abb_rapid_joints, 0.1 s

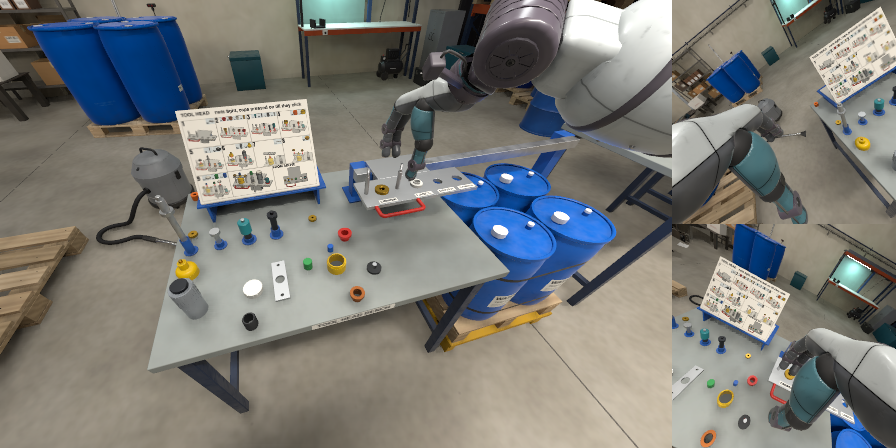R joints 119 72 -75 128 73 -76 58, 635 -262 386, 0 12 -99, 100 3 1, 68, tips 21 14 153, 34 102 154, 9 102 154. L joints 60 78 -3 109 76 -86 20, 636 544 433, 1 0 -100, -100 -1 -1, 119, tips 21 14 152, 30 -130 154, 6 -130 154. Torso joints 429. Base. Head -14 44. Camera 219 -20 647, 70 -18 -69, -24 -97 0
T_ROB_R: MoveAbsJ [119.2,71.9,-75.4,127.9,72.7,-75.7,58.4], vmax, fine, tool0;
T_ROB_R: g_MoveTo 67.5;
T_ROB_R: Set_thumb [21.0,13.8,153.2];
T_ROB_R: Set_index [33.9,101.5,154.2];
T_ROB_R: Set_middle [8.7,101.9,154.2];
T_ROB_L: MoveAbsJ [60.0,78.5,-2.9,109.4,76.3,-86.1,20.0], vmax, fine, tool0;
T_ROB_L: g_MoveTo 119.0;
T_ROB_L: Set_thumb [21.4,13.5,151.9];
T_ROB_L: Set_index [29.9,-129.6,153.6];
T_ROB_L: Set_middle [5.8,-130.1,154.5];
Set_torso [429.5];
Set_base [0.0,0.0,0.0];
Set_head [-14.1,43.9];

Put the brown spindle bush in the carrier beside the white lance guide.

T_ROB_R: MoveAbsJ [116.1,71.9,-79.0,130.9,66.3,-73.2,62.2], vmax, fine, tool0;
T_ROB_R: g_MoveTo 67.8;
T_ROB_R: Set_thumb [21.2,13.3,153.2];
T_ROB_R: Set_index [33.9,101.7,154.2];
T_ROB_R: Set_middle [8.6,102.0,153.9];
T_ROB_L: MoveAbsJ [59.9,78.4,-3.0,109.4,76.2,-86.1,20.0], vmax, fine, tool0;
Set_base [-0.1,0.0,0.0];
